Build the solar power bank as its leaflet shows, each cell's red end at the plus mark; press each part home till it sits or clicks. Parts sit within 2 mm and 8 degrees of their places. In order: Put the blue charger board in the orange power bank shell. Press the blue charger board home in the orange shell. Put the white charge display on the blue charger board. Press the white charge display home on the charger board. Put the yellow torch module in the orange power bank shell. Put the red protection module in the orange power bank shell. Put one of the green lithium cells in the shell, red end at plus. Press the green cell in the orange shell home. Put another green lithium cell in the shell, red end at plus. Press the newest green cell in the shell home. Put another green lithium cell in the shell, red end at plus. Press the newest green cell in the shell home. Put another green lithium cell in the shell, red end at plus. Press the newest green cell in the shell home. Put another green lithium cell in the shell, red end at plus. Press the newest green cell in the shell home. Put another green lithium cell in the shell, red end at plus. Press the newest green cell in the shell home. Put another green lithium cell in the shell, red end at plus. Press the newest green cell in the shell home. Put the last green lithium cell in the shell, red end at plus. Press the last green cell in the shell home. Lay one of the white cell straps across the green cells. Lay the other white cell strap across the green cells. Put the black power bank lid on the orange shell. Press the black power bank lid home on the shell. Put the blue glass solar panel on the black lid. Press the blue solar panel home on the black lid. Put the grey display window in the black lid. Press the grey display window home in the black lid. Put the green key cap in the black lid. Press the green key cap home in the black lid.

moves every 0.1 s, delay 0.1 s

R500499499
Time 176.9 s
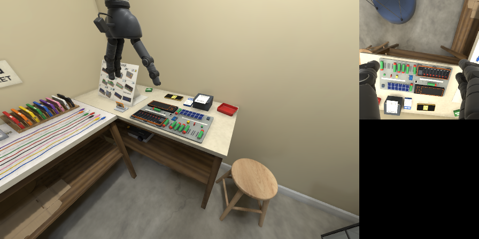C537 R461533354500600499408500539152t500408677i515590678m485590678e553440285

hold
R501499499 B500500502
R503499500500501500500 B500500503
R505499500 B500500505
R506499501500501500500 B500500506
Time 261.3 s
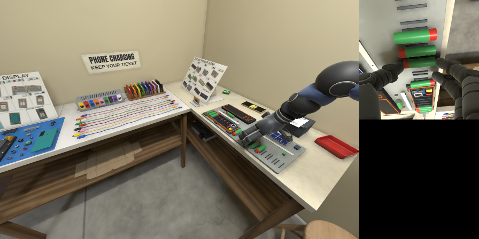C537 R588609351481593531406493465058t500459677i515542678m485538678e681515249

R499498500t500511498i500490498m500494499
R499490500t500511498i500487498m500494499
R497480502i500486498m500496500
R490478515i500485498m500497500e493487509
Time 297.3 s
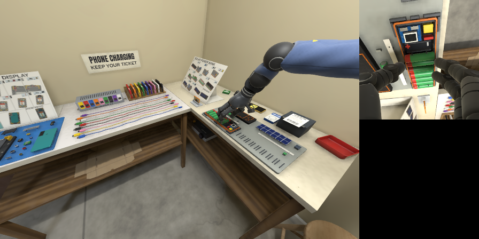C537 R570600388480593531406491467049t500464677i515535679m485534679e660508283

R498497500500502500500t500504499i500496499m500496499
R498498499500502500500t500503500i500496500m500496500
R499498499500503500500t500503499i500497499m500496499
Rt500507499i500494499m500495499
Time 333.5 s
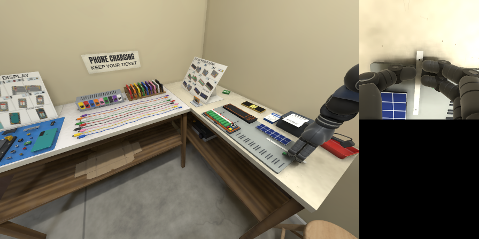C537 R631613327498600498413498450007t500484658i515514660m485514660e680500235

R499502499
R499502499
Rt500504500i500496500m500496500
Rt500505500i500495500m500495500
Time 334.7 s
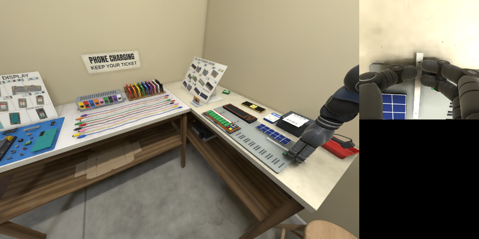C537 R630611328498600498413498450005t500486659i515513660m485513660e679499235

R469479526e483481530
R458487536e478484545
R452495541500501500500e475490553
R451499542e473493554
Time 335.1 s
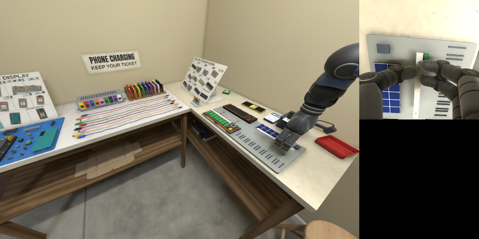C537 R615606341499600498413498451004t500486659i515512660m485512660e670492252

R450499542e471495552
R451498542e469497551
R450499542e467499550
R451498542e466500548
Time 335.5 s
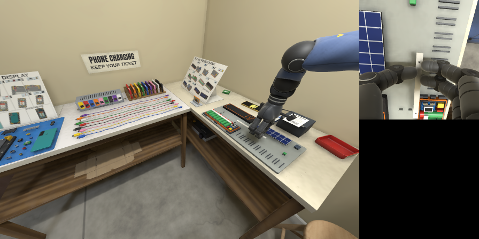C537 R595606359499600498413498451004t500486659i515512660m485512660e656489275

R451499542e464502547
R453498541501501500500e463502544
R455499538e463504540
R461499533e468505533
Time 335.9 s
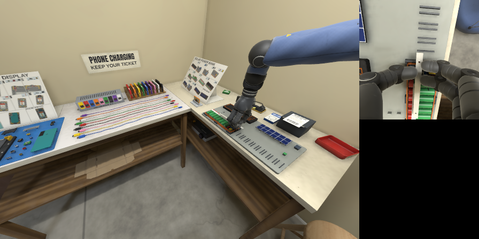C537 R576606377499600498412498452004t500486659i515512660m485512660e640489294

R468500527e473505527
R477502519
R484504512
R492503506
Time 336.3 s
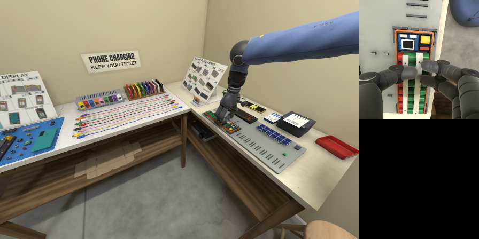C537 R566607386499600498412498452004t500486659i515512660m485512660e630490303

hold
hold
hold
R498501499501500500500
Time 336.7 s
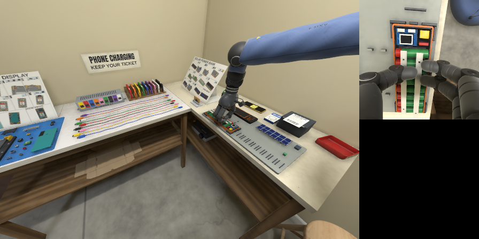C537 R565608386499600499412498452004t500486659i515512660m485512660e630491303

R497503499501500501500
R498503499
R499503499
R499502499
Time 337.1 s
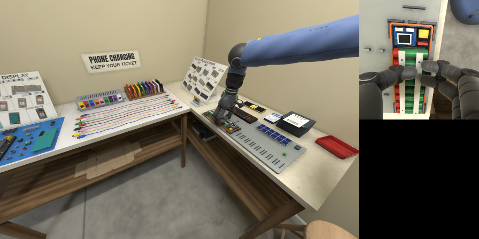C537 R565609386498600499412498452004t500485659i515512660m485512660e631492303

R499501500
hold
Rt500510493m500493496
hold
hold
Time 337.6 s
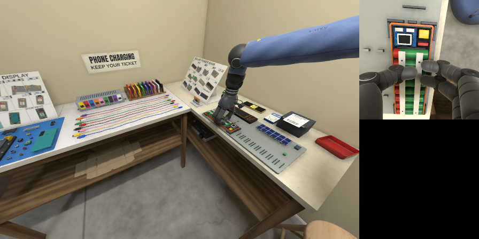C537 R565609386498600499412498452004t500486659i515513660m485512660e631492303

hold
hold
R499501499
hold
hold
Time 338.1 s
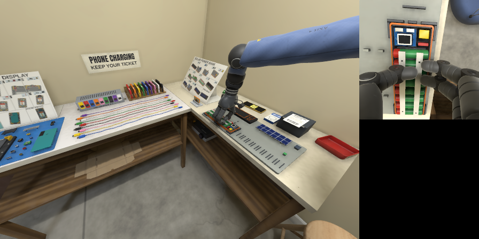C537 R565610386498600499412498452005t500486659i515513660m485513660e631493303

hold
hold
Rt500507496i500495498m500494498
Rt500503498i500498499m500498499
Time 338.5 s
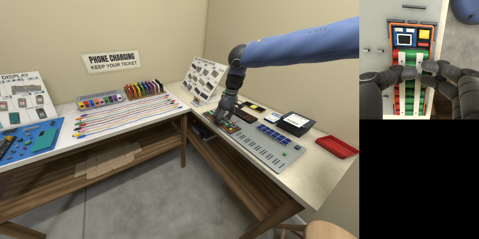C537 R565610386498600499412498452005t500486659i515513660m485513661e631493303

Rt500499500i500501500m500501500
Rt500498500i500502500m500502500
Rt500496500i500504500m500504500
Rt500496500i500504500m500504500
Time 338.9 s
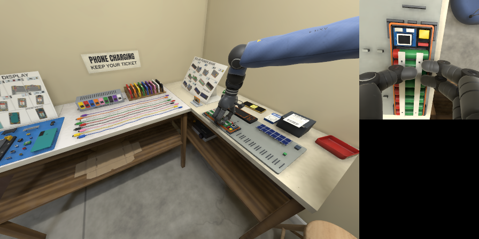C537 R565610386498600499412498452008t500484659i515514660m485514661e631493303

hold
hold
Rt500499500
Rt500499500
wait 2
R501490501t500495501i500504500m500504500
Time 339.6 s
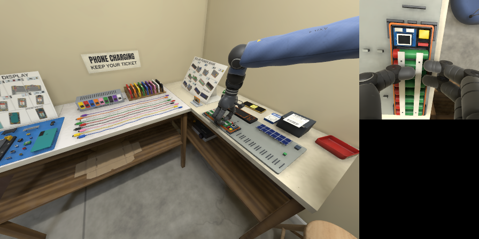C537 R565610386498600499412498452013t500481658i515517660m485517661e631493303

R506481505t500485501i500512500m500513500
R518479514t500481502i500520504m500520504
R530484524500500499500t500482510i500525517m500525517e496495500
R540491532t500478517i500521515m500520515e494499504
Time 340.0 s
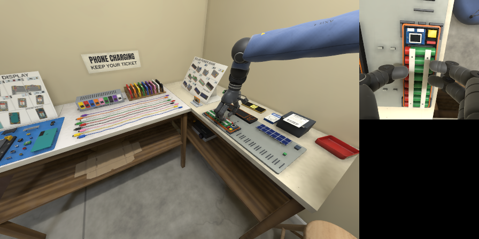C537 R572603392498600499412498452049t500463662i515535666m485536667e631490302

R544496536e493504507
R544499536i500508504m500508504e492508510
R542499533e490508513
R536499528
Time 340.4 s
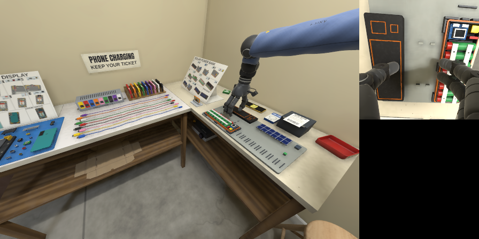C537 R591602407498600498413497452081t500447677i515551678m485551678e628491305

R529501523501500498500t500500499
R520504516
R512506511
R506504505
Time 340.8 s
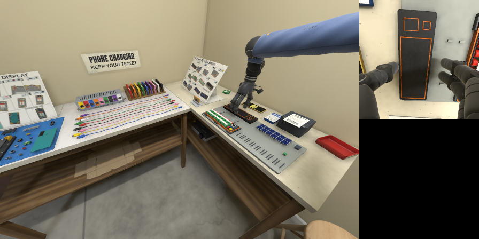C537 R601604414499600499413498452082t500447677i515552678m485552678e625494308

hold
hold
hold
hold
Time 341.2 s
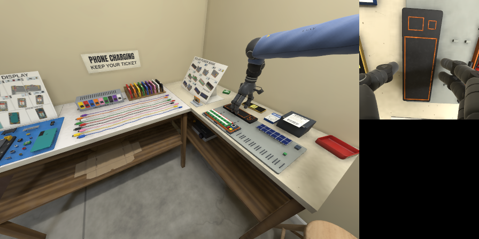C537 R602605415499600499413499452082t500447676i515552678m485552678e625494309

hold
R498504499
R498508499
R499510500
R499508500
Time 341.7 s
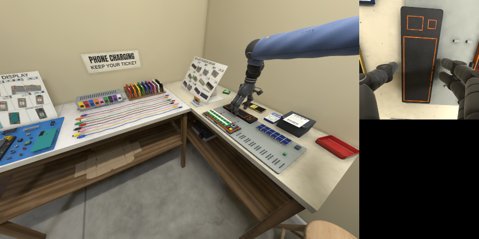C537 R601607415499600499413499451082t500447676i515552678m485552678e626496309

R499506499
R499504499
R499502499
Rt500504500i500496500m500496500
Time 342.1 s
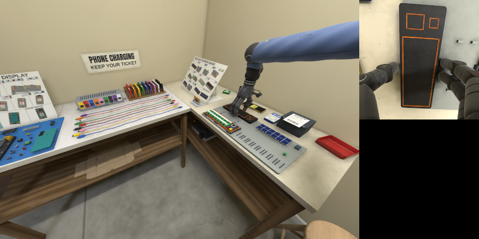C537 R601610415499600499413499451082t500447676i515552678m485552678e626497309

R499500500t500505500i500495500m500495500
Rt500505499i500495500
Rt500505497i500495497
Rt500499500i500499500
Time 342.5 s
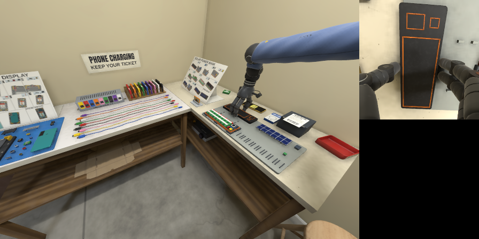C537 R601610415499600499413499451076t500451676i515548678m485551678e627498310

Rt500499501m500495499
Rt500506500i500495500m500497500
Rt500516497i500488498m500491499
Rt500523495i500481497m500485499
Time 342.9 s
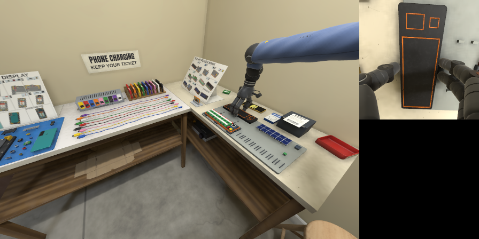C537 R601610415499600499413499451074t500452676i515548677m485549678e627498310

Rt500523495i500480497m500482498
R498497499t500522495i500479496
R496488498
R490478494t500522494
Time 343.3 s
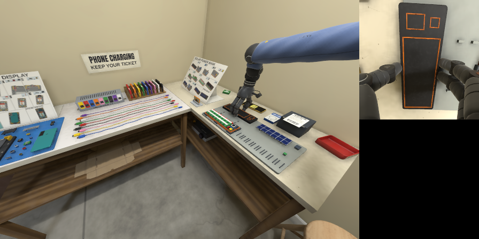C537 R601610414499600499413499451071t500454675i515547677m485548678e626497309

R473477485
R456483476e497487494
R446491470t500521495i500480496m500484498e496489496
R443496469e497494499
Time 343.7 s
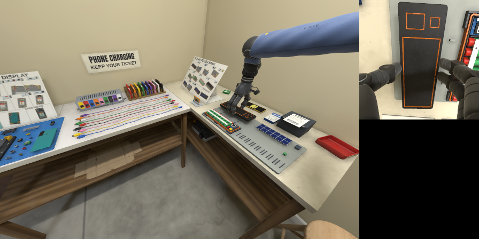C537 R589602408500600500413500452071t500454675i515547677m485548678e626490306

R449499471t500520495i500481496m500485498e497499502
R456500476t500519496e496500503
R468502482499500501500i500482497
R478503487m500486498
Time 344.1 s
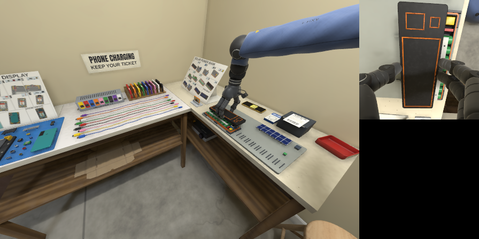C537 R569603397500600500413500452071t500454674i515547677m485548678e625489306

R488502493t500517497i500484498m500487499
Rt500516497m500488499
Rt500515497i500485498m500489499
Rt500517497i500484498m500488499
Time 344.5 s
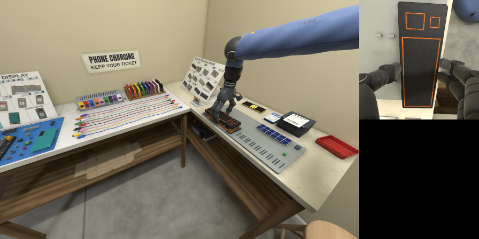C537 R565604394499600499412499452071t500454675i515547677m485548678e625489306

R500499500t500518496i500483497m500487498
R500503500501501502500
R501507500502502503500
R501507500t500517497i500484498m500488499
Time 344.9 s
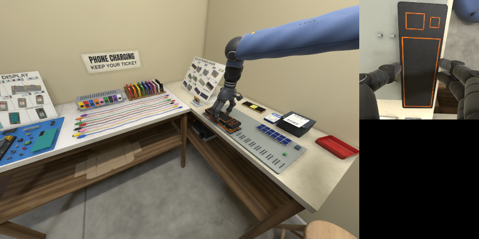C537 R565605395498600500412498453071t500454674i515547677m485548678e628491306

R499504500
R498502500t500515497i500486498m500490499
R499501499t500511498i500489498m500492499
Rt500504500i500496500m500497500
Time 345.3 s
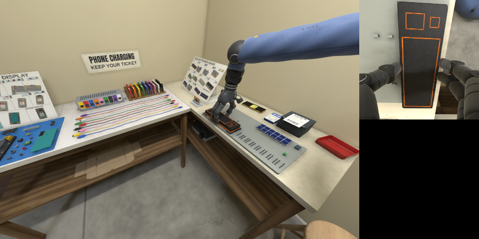C537 R565607395497600501412497453072t500453675i515547677m485548678e628493306

Rt500499501i500501501m500501500
Rt500498502i500502501m500502500
Rt500497502i500503501m500503500
Rt500496501i500504501m500504500
hold
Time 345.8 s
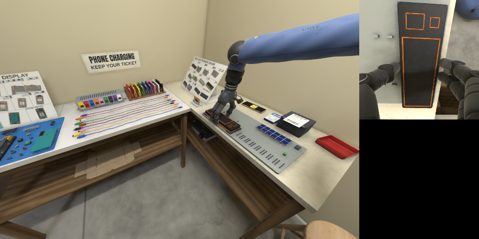C537 R566607395497600501412497453079t500449677i515551678m485551678e628493306

Ri500502500m500501500
R498497500
R498489500t500499500i500499500
R499481499
R499483499
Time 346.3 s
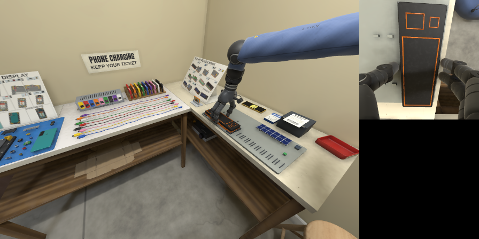C537 R565605395497600501412497453082t500447677i515552678m485552678e628491305

hold
hold
hold
hold
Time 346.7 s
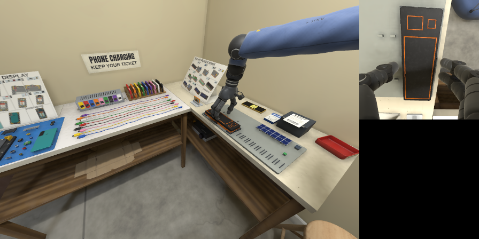C537 R565602395496600501412497453082t500447677i515551678m485552678e628490305

R490498495
R482497490499500500500
R477498488498500501500e493499504
R477499488498500501500
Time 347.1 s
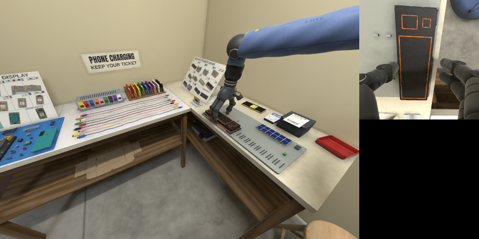C537 R561601392496600500412497453082t500447677i515551678m485552678e626489305

R477500488498500500500
R479500489498500500500
R486501493
R495502497
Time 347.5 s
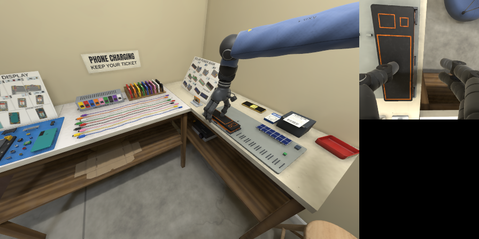C537 R552602388496600497412495453082t500447677i515551678m485552678e623489307

R499504499
R499505499
R499505499
R499507500
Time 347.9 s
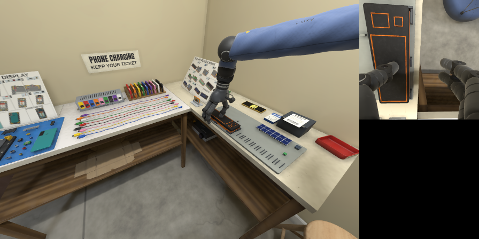C537 R552603388496600498412495453083t500447676i515551678m485552678e623490308

R499508500
R499510499
R499512499
R499513499t500499501
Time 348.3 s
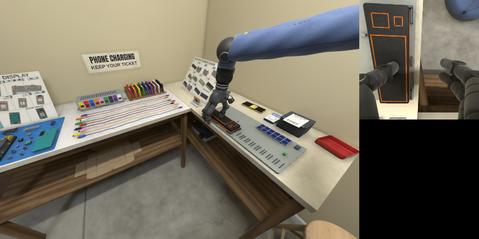C537 R552604388498600499411498454082t500448676i515551678m485552678e623490309

hold
Rt500498502
hold
hold
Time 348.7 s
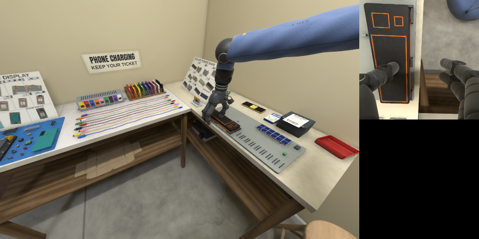C537 R552604389500600500411499454081t500448676i515551678m485552678e622490309

R500499499497499505500t500510493i500492495m500491496
R504489497t500512489i500488490m500488491
R524484491i500488487e523496482
R544484484499500502500t500505493i500495493m500494493e533492472
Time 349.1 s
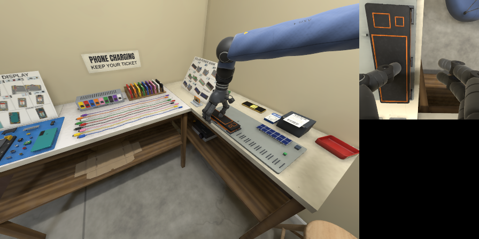C537 R554602387497600498412496453061t500458668i515542672m485542672e626488304

R559490478500500500500t500502499i500500501m500499500e540495466
R563496478t500505502i500497502m500495500e541500465
R565499478500499499500t500499500i500499497m500498496e539502464
R564499479500499498500t500502501i500497498m500497498e536501464
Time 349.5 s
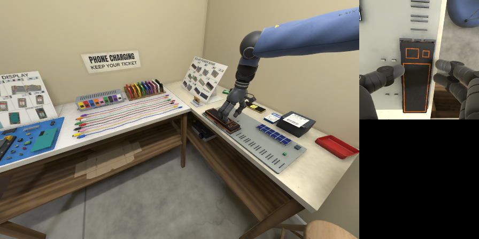C537 R578599379496600498412496453053t500463666i515538669m485538669e643487289

R564499478t500506500i500493497m500494497e534502464
R564498479501500498500t500499498i500501499m500501499e532502463
R564499478t500501498i500499499m500499499e530504463
R560501479500499498500t500495498i500504499m500504499e526506467
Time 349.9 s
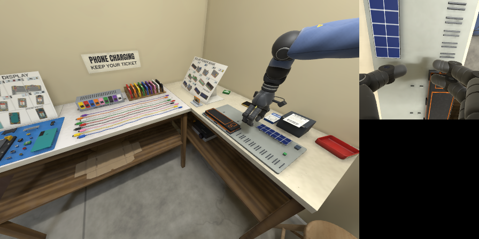C537 R606599370498600499412498452047t500465665i515534665m485534666e657488272

R549510483500499498500e521510476
R535519488500500498500
R519523494
R506520498
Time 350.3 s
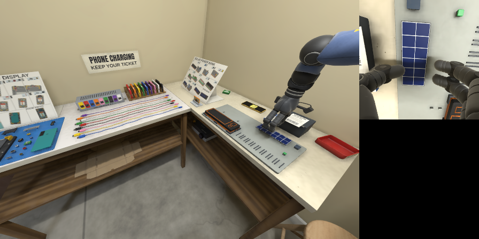C537 R625605363499600499412499452053t500461663i515537665m485537665e664492265

R500511499
hold
Rt500497500
R501502500
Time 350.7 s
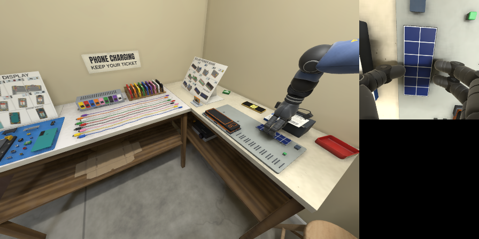C537 R626609363502600500413502451052t500463663i515537665m485538665e665493265

R501502500
R501505500t500496501
R501508500t500495501
R501509500
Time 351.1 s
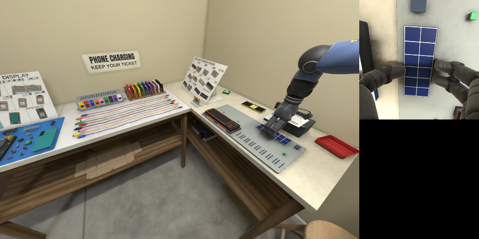C537 R626609363503600501413503451052t500463663i515537665m485538665e665494266

R501509501t500495501
R502508501
R502507501
R502506501497500505500t500496501
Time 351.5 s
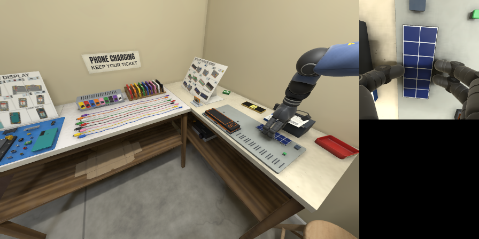C537 R626611363505600502413505451054t500461663i515537665m485538665e665494266

R502506501t500501498i500496496m500496495
Rt500505495i500495495m500495495
Ri500496496
Rm500498499
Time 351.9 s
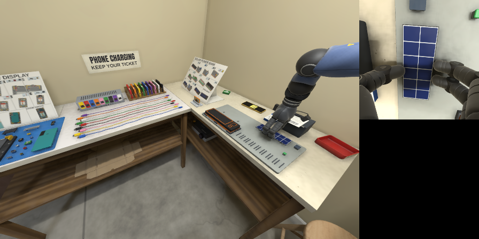C537 R626611363505600503413506451046t500465660i515533661m485533661e665494266

hold
Rt500497503i500499500
Rt500499503i500497499m500497499
Rt500499500i500499500m500499500
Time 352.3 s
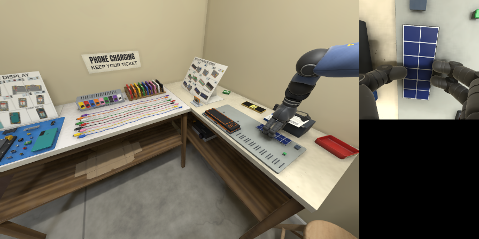C537 R626611363505600502413505451043t500466659i515532660m485532660e665494266

Rm500501500
Rm500501500
Ri500501500m500501500
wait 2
Rt500492504i500506505m500506505
Rt500491504
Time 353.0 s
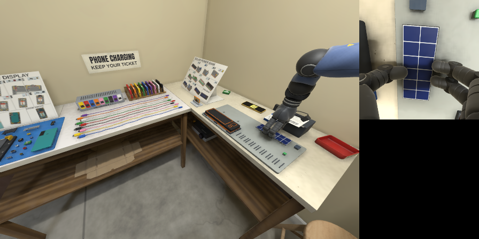C537 R626611363504600502413505451042t500468658i515532660m485532660e665494266

Rt500491504
Rt500492501
hold
R503500501
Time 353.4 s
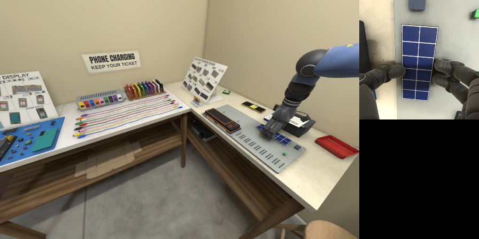C537 R626612363504600502413505451052t500463662i515537665m485538665e665494266

R503498502t500494499
R503495502t500495498
R503492501
R500488500t500498500
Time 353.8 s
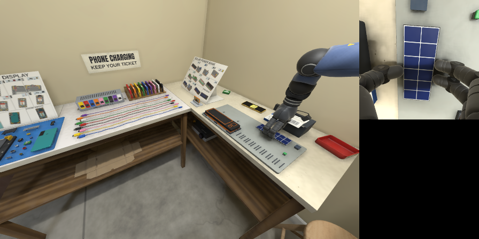C537 R626611363502600500413502451057t500458660i515537665m485538665e665494265

R497488499t500502503e498495500
Rt500503503
hold
hold
